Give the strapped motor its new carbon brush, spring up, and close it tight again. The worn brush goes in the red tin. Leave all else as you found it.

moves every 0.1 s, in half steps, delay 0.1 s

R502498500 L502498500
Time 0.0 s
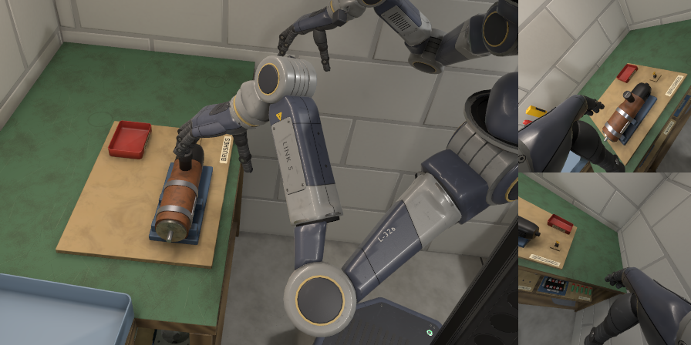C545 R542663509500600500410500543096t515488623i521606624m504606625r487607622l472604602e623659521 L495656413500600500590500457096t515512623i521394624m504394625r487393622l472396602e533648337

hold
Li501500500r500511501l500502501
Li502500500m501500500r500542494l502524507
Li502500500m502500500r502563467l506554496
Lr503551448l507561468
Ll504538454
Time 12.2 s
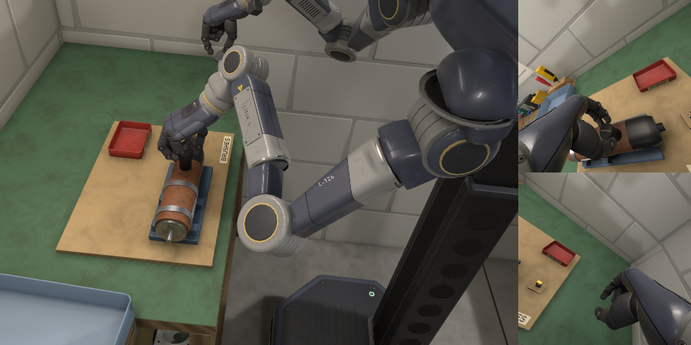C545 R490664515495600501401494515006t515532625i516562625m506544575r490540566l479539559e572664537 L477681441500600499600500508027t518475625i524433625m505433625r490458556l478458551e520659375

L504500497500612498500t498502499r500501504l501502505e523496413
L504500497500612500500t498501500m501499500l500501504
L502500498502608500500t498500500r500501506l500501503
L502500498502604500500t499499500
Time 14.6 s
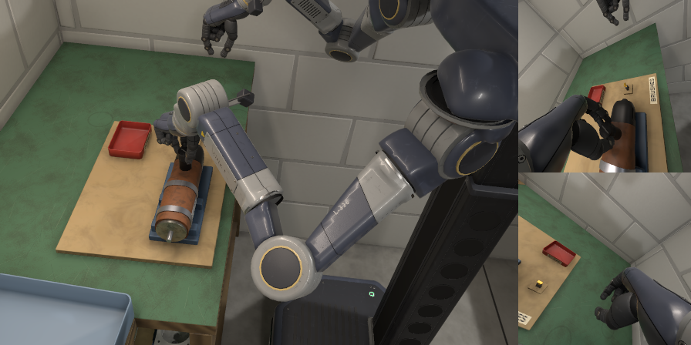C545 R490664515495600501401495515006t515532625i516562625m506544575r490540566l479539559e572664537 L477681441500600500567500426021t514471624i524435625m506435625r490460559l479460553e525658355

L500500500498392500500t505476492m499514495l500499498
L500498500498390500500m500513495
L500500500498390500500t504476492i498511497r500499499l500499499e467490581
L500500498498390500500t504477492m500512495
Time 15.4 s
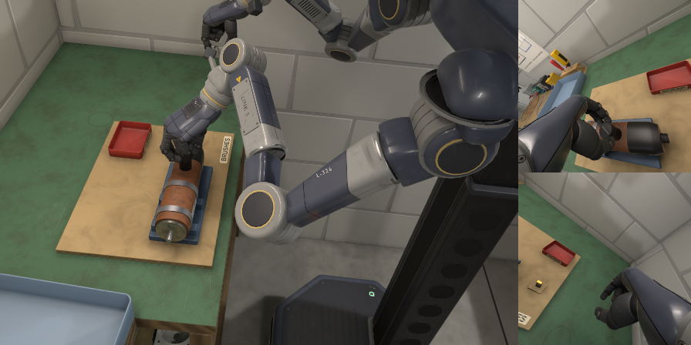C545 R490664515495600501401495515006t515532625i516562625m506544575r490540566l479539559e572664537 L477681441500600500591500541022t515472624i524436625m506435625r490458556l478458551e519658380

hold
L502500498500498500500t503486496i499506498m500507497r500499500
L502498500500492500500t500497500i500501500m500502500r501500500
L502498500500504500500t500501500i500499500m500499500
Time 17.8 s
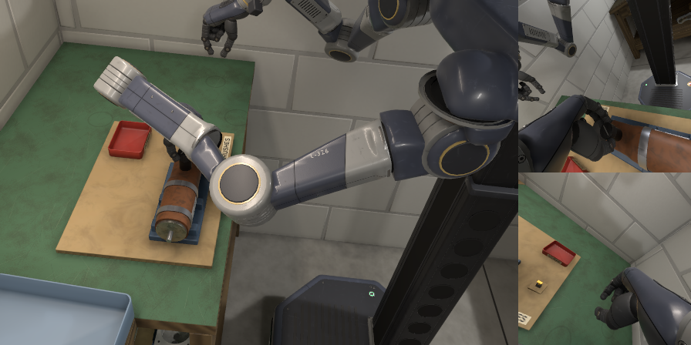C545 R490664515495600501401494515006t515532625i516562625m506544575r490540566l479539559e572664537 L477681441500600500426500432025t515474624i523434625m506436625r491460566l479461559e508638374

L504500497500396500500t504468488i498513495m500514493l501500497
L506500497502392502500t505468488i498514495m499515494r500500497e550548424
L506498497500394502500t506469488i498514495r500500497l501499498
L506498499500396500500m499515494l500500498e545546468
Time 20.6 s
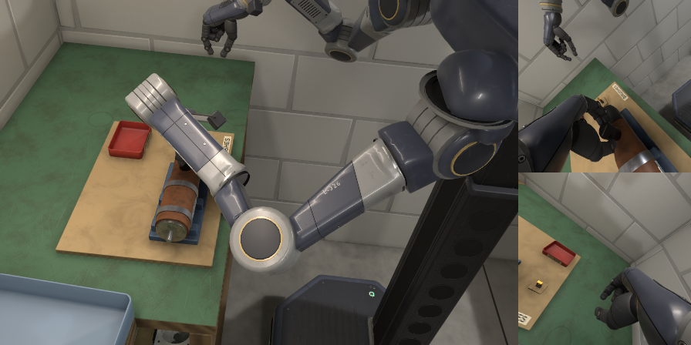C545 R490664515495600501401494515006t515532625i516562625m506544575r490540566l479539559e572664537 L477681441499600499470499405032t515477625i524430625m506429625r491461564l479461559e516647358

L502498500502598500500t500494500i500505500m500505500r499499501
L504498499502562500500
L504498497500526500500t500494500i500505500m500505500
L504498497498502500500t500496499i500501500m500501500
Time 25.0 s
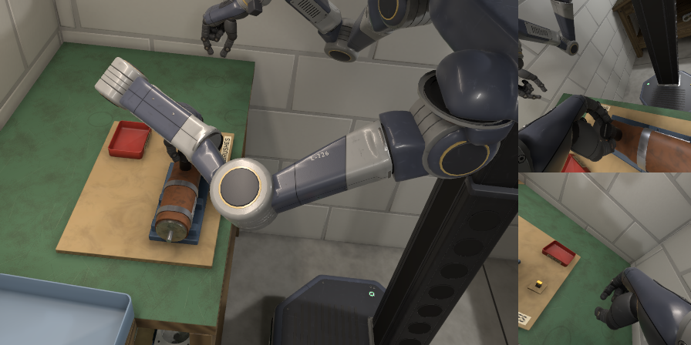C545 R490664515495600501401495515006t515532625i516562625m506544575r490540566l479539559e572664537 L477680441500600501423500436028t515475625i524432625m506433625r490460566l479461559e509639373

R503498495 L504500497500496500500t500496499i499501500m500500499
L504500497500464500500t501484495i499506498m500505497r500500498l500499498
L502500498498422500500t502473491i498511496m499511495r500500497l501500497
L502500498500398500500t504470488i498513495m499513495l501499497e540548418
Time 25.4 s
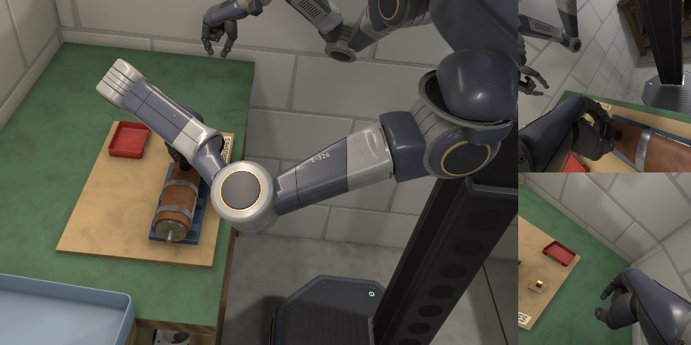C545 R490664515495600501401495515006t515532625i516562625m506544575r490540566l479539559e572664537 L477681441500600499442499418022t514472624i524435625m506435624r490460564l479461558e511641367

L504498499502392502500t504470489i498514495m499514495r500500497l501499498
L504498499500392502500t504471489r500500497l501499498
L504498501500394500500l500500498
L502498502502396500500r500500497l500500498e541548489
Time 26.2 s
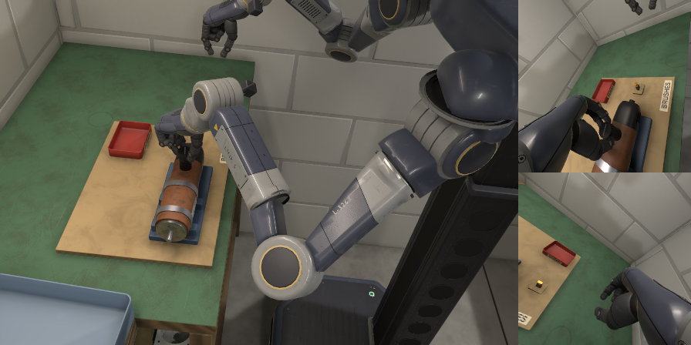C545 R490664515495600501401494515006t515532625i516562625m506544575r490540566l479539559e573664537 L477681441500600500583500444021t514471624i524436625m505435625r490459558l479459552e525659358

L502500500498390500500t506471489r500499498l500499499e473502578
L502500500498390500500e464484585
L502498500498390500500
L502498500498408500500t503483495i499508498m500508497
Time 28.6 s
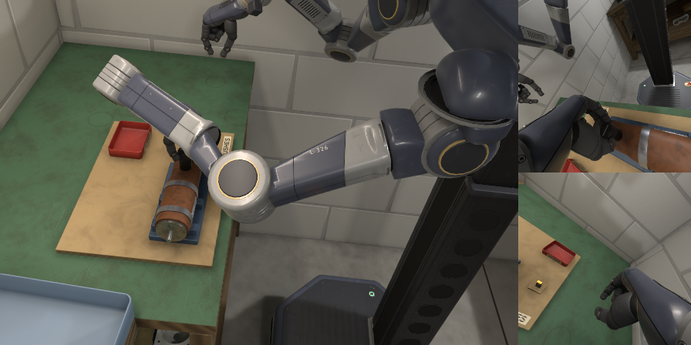C545 R490664515495600501401495515006t515532625i516562625m506544575r490540566l479539559e572664537 L477680441500600500422500438026t515475625i523434625m506435625r490460566l479461559e508637374

L502500498500448502500t502481495i499507498m500507497r500500497l500500498
L502500498500410502500t503470489i499511496m499512494e535546421
L504500497500394500500t504469488i498512495m499513494l501500497
L504498497500392500500t505469488i498514495m499514494r500500497e546542429
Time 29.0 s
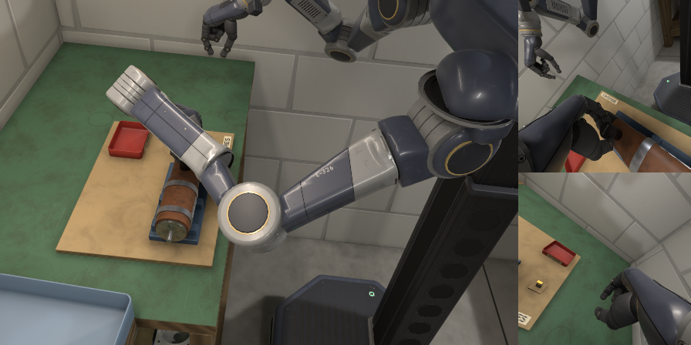C545 R490664515495600501401495515006t515532625i516562625m506544575r490540566l479539559e573664537 L477681441500600499468499405021t513472624i524435625m506436624r491460563l479461557e514645361

L504498499500394500500t506471489l501500498
L506498501502396500500r500500497l500500498e544548472
L506498501500396502500r499500497l500500498
L504498501500396502500e522538512
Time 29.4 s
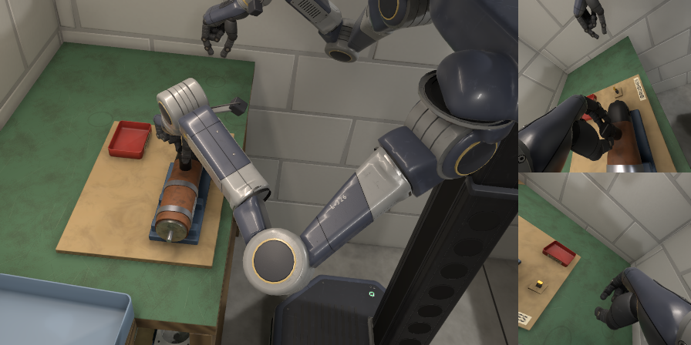C545 R490664515495600501401495515006t515532625i516562625m506544575r490540566l479539559e573664537 L477681441500600500536500407021t513471624i523435625m505436624r491460561l479460555e521652353

L504498501500394500500r500499497l500499498
L504498501500392500500
L504498501498392502500
L502498502498392500500t506471489i498515495r499499498l500499498e469494580
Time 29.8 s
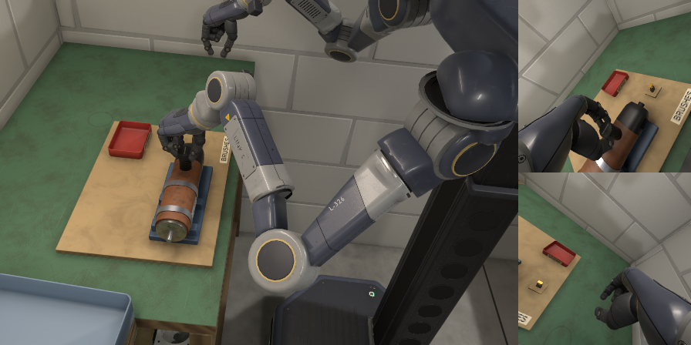C545 R490664514495600501401495515006t515532625i516562625m506544575r490540566l479539559e572664537 L477681441501600500592500460021t514471624i524435625m505436624r491459558l479459553e524659359

L502498502498390500500e465480589
L502498502498392500500
L502498502498428502500r500498499
L502498502498472500500
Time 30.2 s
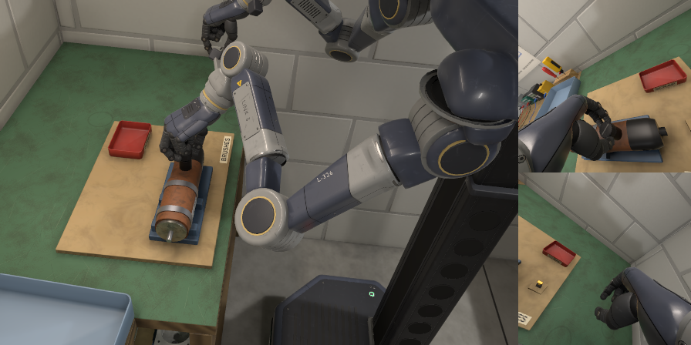C545 R490664515495600501401494515006t515532625i516562625m506544575r490540566l479539559e573664537 L478681441501600501593499536021t514471624i524435625m505436625r490458556l478459551e519657377

L502498500498494500500
hold
Lt505475491i498513496m500512495
L502498502498496500500t502489497i499506498m500505498
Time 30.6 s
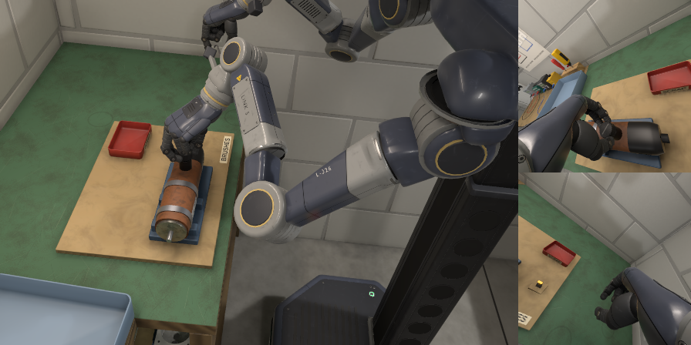C545 R490664515495600501401494515006t515532625i516562625m506544575r490540566l479539559e573664537 L478681441500600500591500542021t514471624i524435625m505436625r490457555l478459551e519657381

L502498500500492500500t500501500i500499500m500499500
L502498500500526498500t500502500i500498500m500498500e498498476
L502498500500570498500t500503500i500497500m500498500
L502498498500594500500t500503500i500497500m500498500e513504414
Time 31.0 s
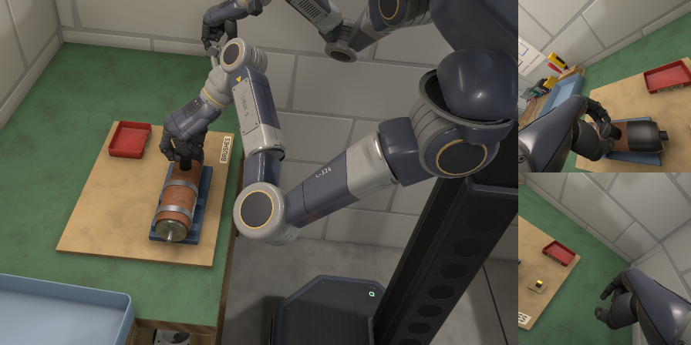C545 R490664515495600501401495515006t515532625i516562625m506544575r490540566l479539559e572664537 L477680441501600500598499521027t514474624i524432625m505433625r490457555l478459551e519657375

L503498495500598500500i500499500
L504498497500600500500i500501500m500499500
L502500498502600500500t501501500i500501500r500501502l500501502e520490427
L502500498502600500500i500499500m501499500r500502506l500502505
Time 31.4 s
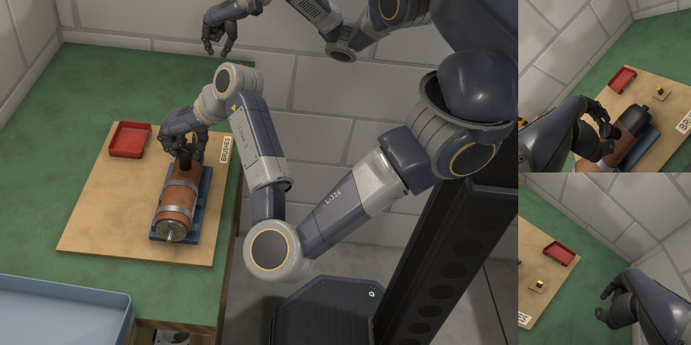C545 R490664515495600501401494515006t515532625i516562625m506544575r490540566l479539559e572664537 L478680441500600499590499457030t513476624i524431625m505431625r490457556l478459551e522658362

L500498498502600500500m501499500r500502506
L500498498502598500500r500501503
L500498498502598500500r500500502l500500503
L500498498502600500500m500499500r500500502l501500502
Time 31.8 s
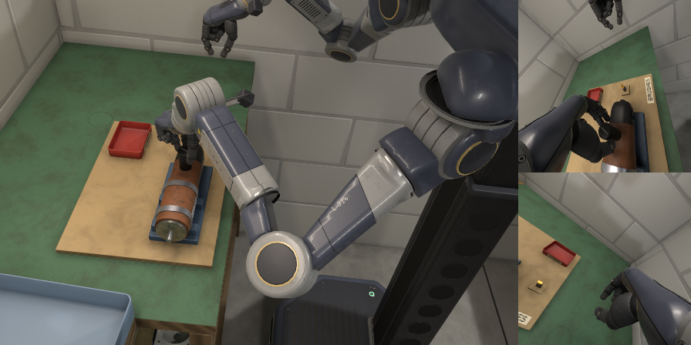C545 R490664515495600501401494515006t515532625i516562625m506544575r490540566l479539559e572664537 L478680441500600499537499407031t514477624i524430625m506430625r490459561l478461556e522653353

L502498498500600500500
L502500498500600500500r500500502l501500502
L502500500502600500500r500500502
L502498500502600500500r500500502e453446579
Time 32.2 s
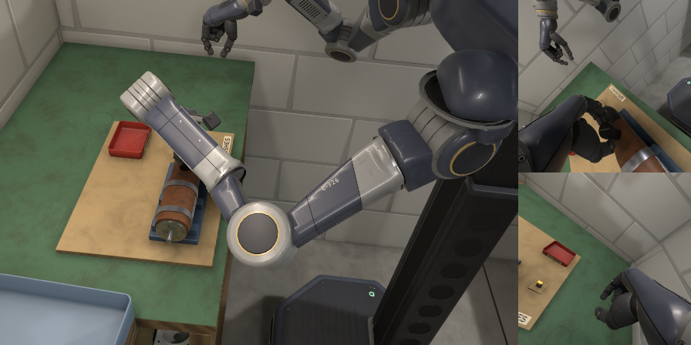C545 R490664515495600501401494515006t515532625i516562625m506544575r490540566l479539559e572664537 L477681441500600500455500411032t514477624i524430625m506429625r490459564l479461559e513644363

L502498500500598500500t501499500i500501500m500502500r500501502
L502496500500570500500t501496500i500503500m500505500
L504498499500536500500
L504500497500508502500t500501500i500503500m500505500
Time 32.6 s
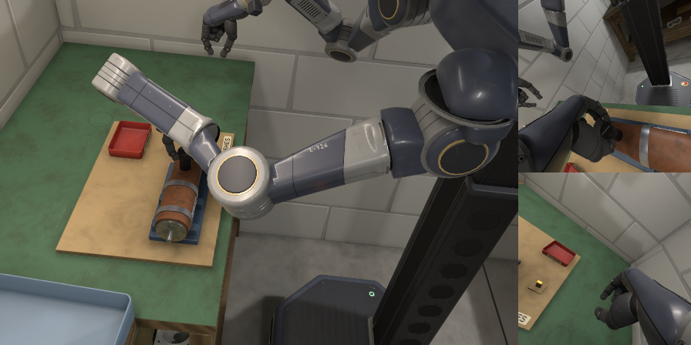C545 R490664515495600501401495515006t515532625i516562625m506544575r490540566l479539559e573664537 L477680441500600501418501443028t515475624i524432625m506433625r490460566l479461559e507636376

L502500498500490502500i500503500
L502500498500458500500i500503500
L502500498498424500500t500497499i500499500e522534431
L501500496500406500500t501487498i499503499m500505498r500500498l500500499
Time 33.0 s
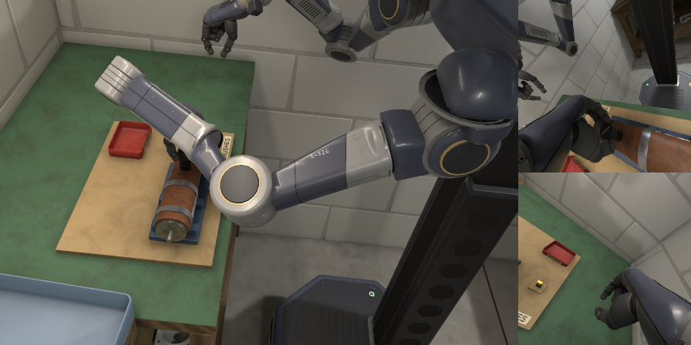C545 R490664515495600501401494515006t515532625i516562625m506544575r490540566l479539559e573664537 L477680442500600500430500429026t515477624i524435625m506436625r490460566l479461559e508638373

L503498495500402500500t502479495i499508498m500509496r500500497l500500497
L504498497500402500500t504472490i498512496m500515493
L504498499502402502500t504472490i498513496m499516493r500500497e541532446
L504498499502402502500t505472490i498514496m499517493r500500497l501499498
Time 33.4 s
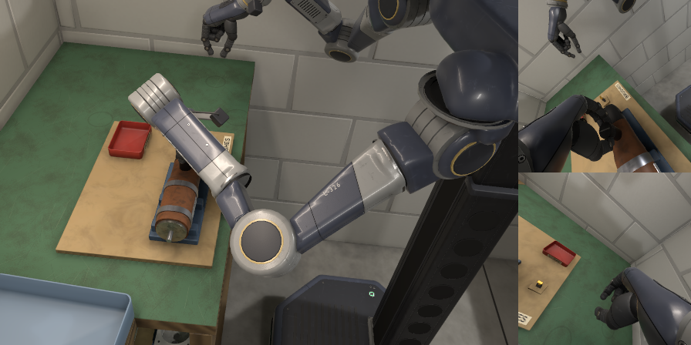C545 R490664515495600501401495515006t515532625i516562625m506544575r490540566l479539559e572664537 L477681441500600499505499400021t514472623i523436625m506436625r490460563l479461557e519649354

L504498499500402500500l501499498
L504498499500402500500r500500497l501499498
L504498499500402502500t505473490l500500498
L504498499500402502500t505475491i498512496m500515493r500499497l500500498
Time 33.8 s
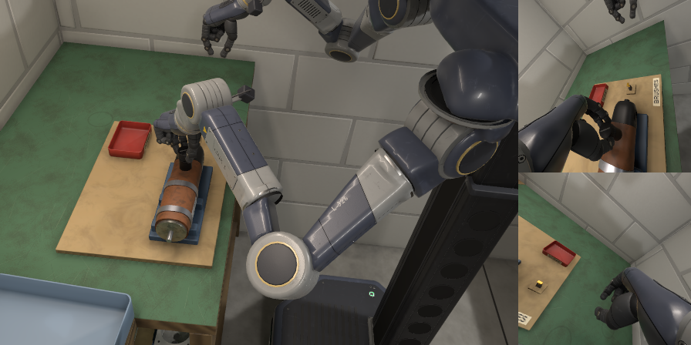C545 R490664515495600501401495515006t515532625i516562625m506544575r490540566l479539559e573664537 L477680441500600500564500423021t514472624i524436625m506436625r490460560l479460554e523652352

L504498499498402500500t504477492i498511496l500500498e481510556
L504498501498402500500t504478493m499514494l500499498
L504498501498402500500t504479493m499514494r499499498
L504498499498400500500e475494590
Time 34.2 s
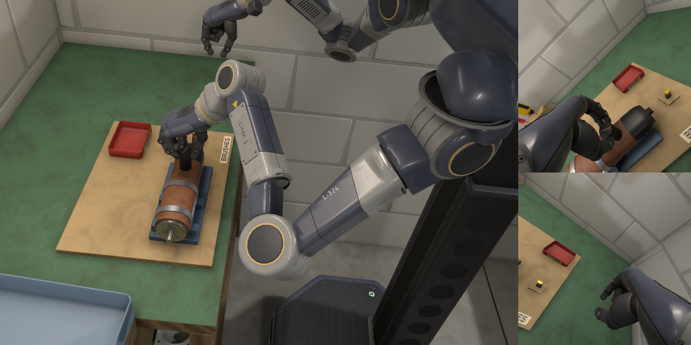C545 R490664515495600501401495515006t515532625i516562625m506544575r490540566l479539559e572664537 L477680441501600500600499495021t515472624i523436625m506436625r490459557l478459552e520656367

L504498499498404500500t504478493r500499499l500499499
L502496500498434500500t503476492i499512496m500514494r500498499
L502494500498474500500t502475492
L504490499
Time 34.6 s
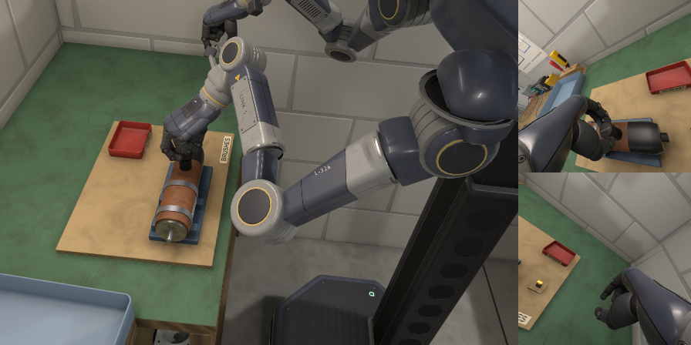C545 R490664515495600501401494515006t515532625i516562625m506544575r490540566l479539559e572664537 L477680441501600500591499541021t516472624i524436625m506436625r490457556l478458551e517655379

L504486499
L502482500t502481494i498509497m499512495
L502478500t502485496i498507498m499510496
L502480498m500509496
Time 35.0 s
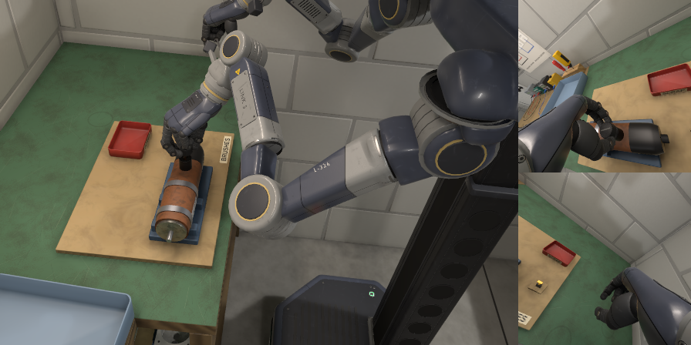C545 R490664515495600501401494515006t515532625i516562625m506544575r490540566l479539559e573664537 L477677441500600500591500541021t516472624i524436625m506437625r490457556l478458551e516654381

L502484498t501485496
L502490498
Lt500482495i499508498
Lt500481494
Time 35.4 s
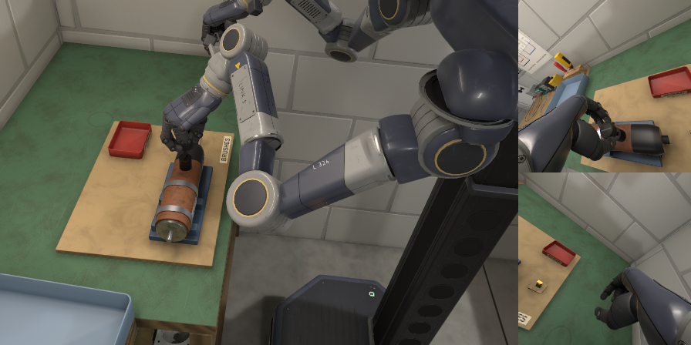C545 R490664515495600501401495515006t515532625i516562625m506544575r490540566l479539559e572664537 L477674441500600500591500541022t517473624i524436625m506438625r490457556l478458551e515653381

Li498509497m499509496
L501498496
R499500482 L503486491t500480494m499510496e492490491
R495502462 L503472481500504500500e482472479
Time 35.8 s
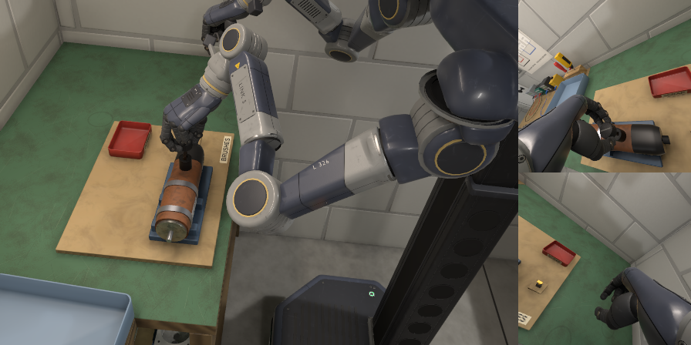C545 R490664515495600501401494515006t515532625i516562625m506544575r490540566l479539559e572664537 L477674441501600499591500541021t516473624i524436625m506437625r490457556l478458551e515653381

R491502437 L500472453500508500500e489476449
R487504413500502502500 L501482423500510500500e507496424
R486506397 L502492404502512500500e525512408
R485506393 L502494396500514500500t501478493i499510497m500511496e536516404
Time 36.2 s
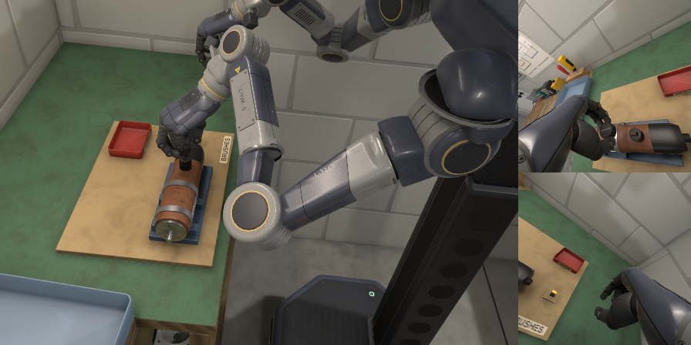C545 R487665497494600501401494516006t515532625i516562625m506544575r490540566l479539559e562664533 L477669427500600500594500534021t516473624i523436625m505437625r490457556l478458551e516650366

R485506393 L500494394500514500500t501475491i498512496m500512495e546516403
R485508393 L500496396500514500500t501473490i498513496m500513494e555514407
R486510395 L502494396500514500500t501471489i498514496m500514494e564512412
R484508395 L502494396500514500500e569510419
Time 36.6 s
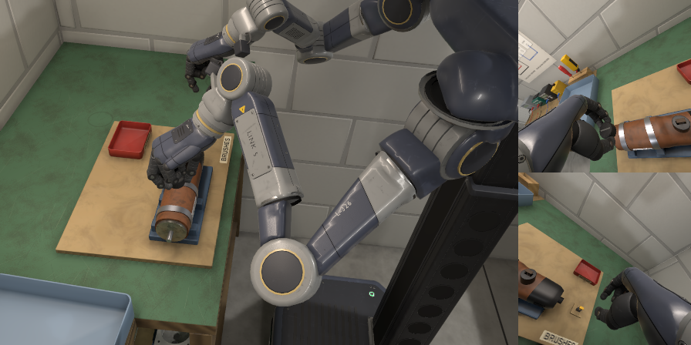C545 R483667476494600501401494516006t515532625i516562625m506544575r490540566l479539559e550662527 L477668407500600500597500525021t516472624i524436625m505437625r490457556l478458551e524653350

R486508395 L502494396500514500500t501473490
R486508395 L500494396500514500500t501476491i498512496m500513494
R485516403e452484437 L499494403500514500500t501479493i498510497m501511496
R487526415e466488445 L501494413498512500500t501482494i498509497m501509496
